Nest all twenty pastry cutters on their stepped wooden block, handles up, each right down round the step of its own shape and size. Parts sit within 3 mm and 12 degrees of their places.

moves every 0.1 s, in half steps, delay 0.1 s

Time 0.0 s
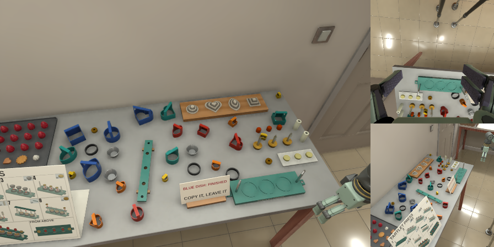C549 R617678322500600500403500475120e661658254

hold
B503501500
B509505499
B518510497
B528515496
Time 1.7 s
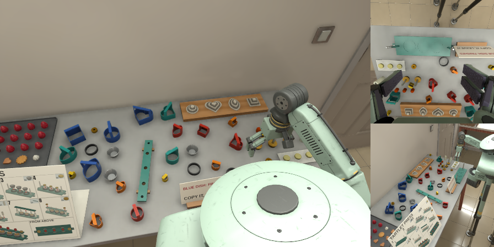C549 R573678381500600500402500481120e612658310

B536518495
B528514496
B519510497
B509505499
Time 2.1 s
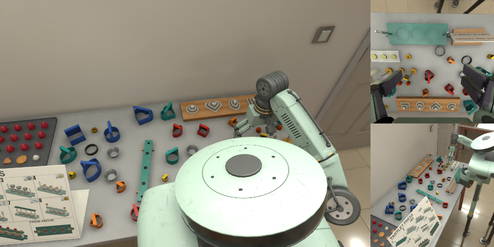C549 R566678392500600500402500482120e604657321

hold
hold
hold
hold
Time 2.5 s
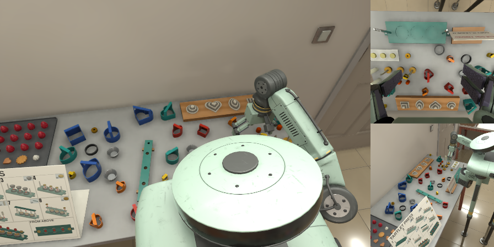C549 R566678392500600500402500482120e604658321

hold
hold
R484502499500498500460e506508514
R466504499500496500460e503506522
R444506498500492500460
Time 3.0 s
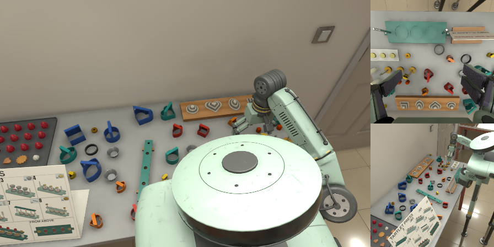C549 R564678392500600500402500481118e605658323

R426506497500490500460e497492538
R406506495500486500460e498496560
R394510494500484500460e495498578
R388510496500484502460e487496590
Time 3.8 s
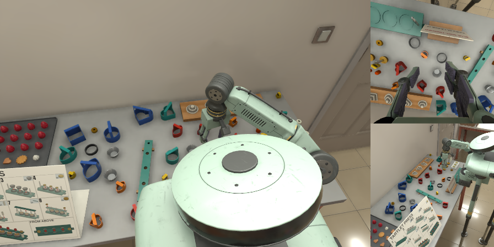C549 R524682390500600501407501462049e597655356

R386510496500484502500
R388508496500484502500e431480596
R388510496500484502500e420504619
R386510496500484502500e408514621
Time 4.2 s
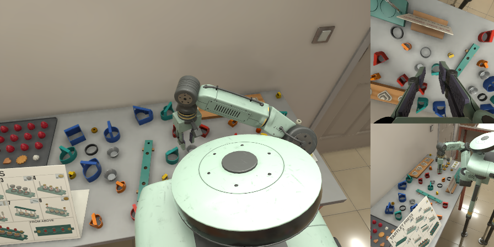C549 R500683388501600500412500452031e582650376

R388510496500484502500e401504599
R390510496500484502500e395504586
R386510496500484502500e387504576
R386510498500484502500e382514570
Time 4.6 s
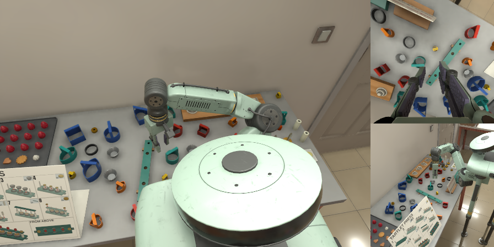C549 R477686387501600500419500442031e560651395

R386510496502484502500e380516560
R386510496502484502500
R388510496500484502500
R388510498500484502500
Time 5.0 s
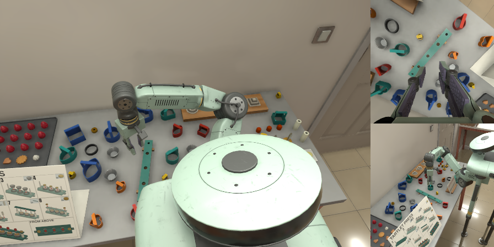C549 R453688386501600500426500433031e535652404

R388510498502484502500e385512514
R388510498502484502500e384524512
R388510498500484502500
R388510498500484502500
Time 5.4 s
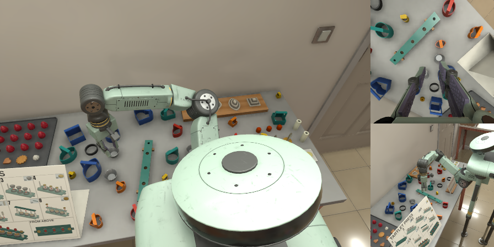C549 R430690385501600500434500425031e510655406

R386512498502484502500
R390512500502484502500e399508473
R390510500502484502500e401508465
R388508500502484502500e399508457
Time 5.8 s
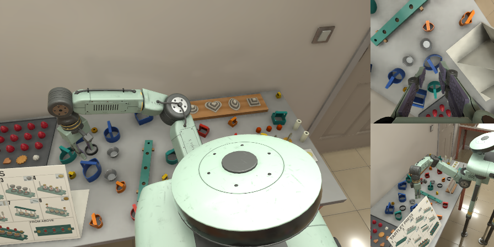C549 R407692383501600499444500417031e488657400

R390516498502484502500
R418544501502484502500
R448574502500484502500
R478596507500486502500e493546516
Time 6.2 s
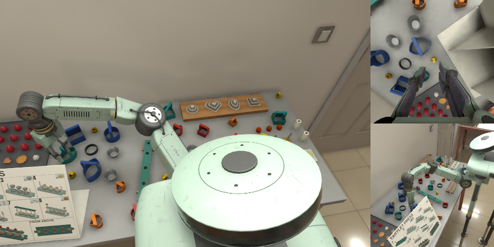C549 R387698382501600500454500411031e472663393

R492602506500486502500e509536522
R500592504502488502500e515530523
R502574502500488502500e509526518
R502556500500492500500
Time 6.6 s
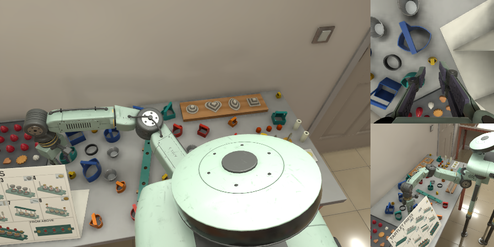C549 R385718382500600500463500407031e473671397

R500532502500496500500
R500516500
hold
R500500500
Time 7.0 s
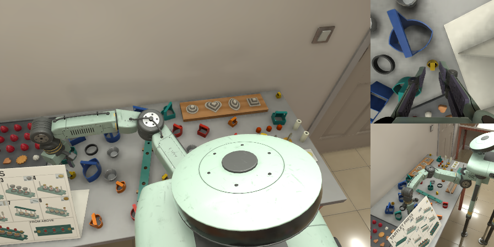C549 R385724383500600500465500406031e473673398

hold
R500502500500500500491
R500514500
R500526500
R500532500
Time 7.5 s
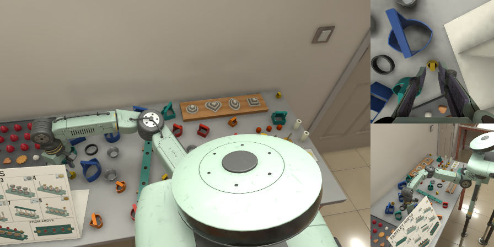C549 R385726383500600500465500406022e473674399

R500528500
R500520500
R500512498500500500488
R500506498500498500500
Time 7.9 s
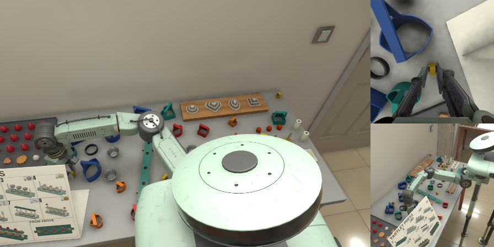C549 R385731383500600500465500406022e473677399

R500502500500496500500
hold
hold
hold
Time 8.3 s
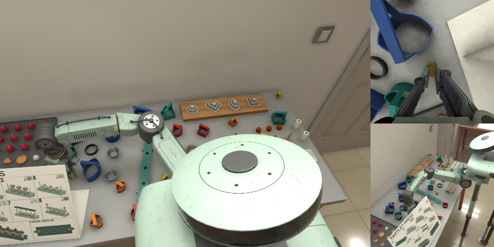C549 R385732383500600500467500406012e473677400

R500484500
R500464500e502478494
R500438498e502468490
R500420500e500462486
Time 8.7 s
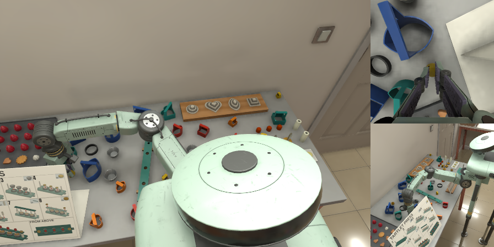C549 R385725383500600500467500406012e473673398

R500402500e495454480
R500390500e493448474
R504384502e493448472
R512392506500498500500e501452476
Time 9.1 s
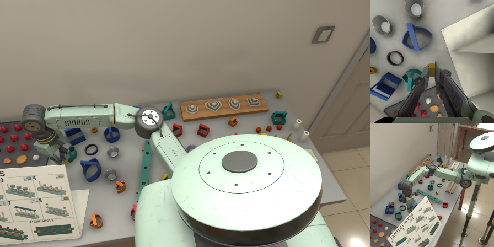C549 R385702383500600500467500406012e472663394

R541420523500496500500e532462501
R573452541500494500500e567476530
R594486555500494500500e590492549
R600506557500492500500e598502551
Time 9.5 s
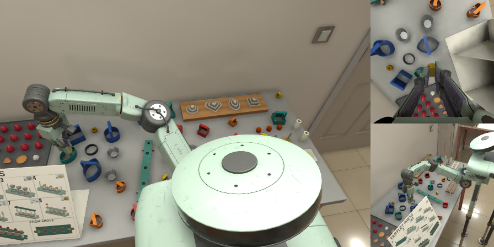C549 R398691390499600500470500405012e484657398

R604516558500492498500e602510550
R602516558500492498500e601512541
R602516558500492498500e601514533
R604516558498492498500e601518527
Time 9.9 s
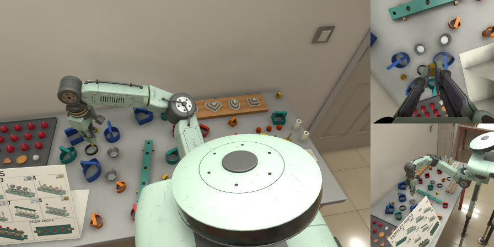C549 R419693402499600501476501403012e506659407

R602514556498492498500e597518519
R602514558500492498500e598520513
R602516558500492498500e596524509
R600514557500492500500e592522503
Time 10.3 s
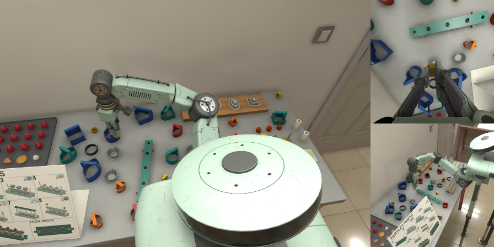C549 R440696414500600500482500402012e526664410

R600514555500492500500e592516495
R600512555500492498500e593496481
R600512555500494498500e587496477
R600512555500494498500e581510479
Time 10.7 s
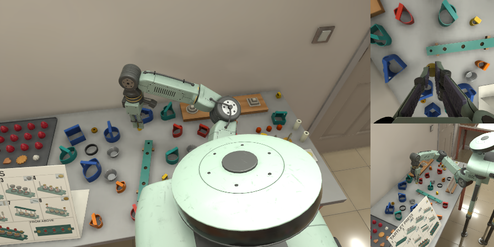C549 R461699426500600500487500401012e546665408

R602514558500492498500e575518481
R602514558500492500500e575498469
R600512555500492500500e569496466
R600512555500492498500e559508472
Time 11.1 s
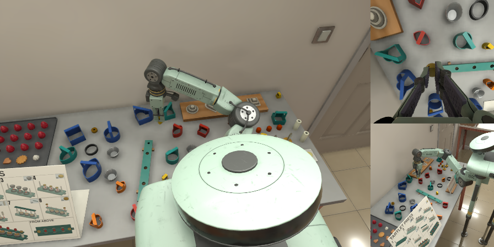C549 R483702438500600500493500400012e562666402

R600514555500492498500e551518478
R600514555500494498500e549502470
R602512556500494500500e545490466
R600512555500492500500e537496471
